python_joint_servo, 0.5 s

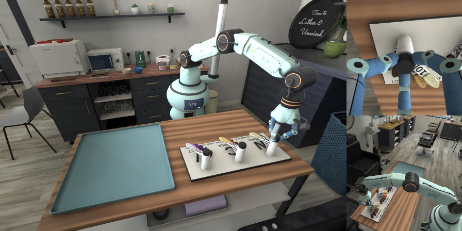R joints -14 56 48 -2 71 139, 652 166 112, 0 0 -100, -57 -82 0, 22, tips 0 -18 146, 18 10 146, -17 10 146. Torso joints 309. Base. Camera 1080 -357 567, -83 17 -53, 22 98 -3
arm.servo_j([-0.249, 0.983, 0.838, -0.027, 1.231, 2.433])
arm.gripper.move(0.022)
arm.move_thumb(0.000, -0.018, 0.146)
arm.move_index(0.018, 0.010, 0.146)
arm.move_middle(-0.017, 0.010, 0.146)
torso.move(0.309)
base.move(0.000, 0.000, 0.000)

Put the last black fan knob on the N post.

arm.servo_j([-0.248, 0.987, 0.835, -0.026, 1.230, 2.941])
arm.gripper.move(0.008)
arm.move_thumb(0.000, -0.010, 0.143)
arm.move_index(0.008, 0.004, 0.142)
arm.move_middle(-0.008, 0.004, 0.142)
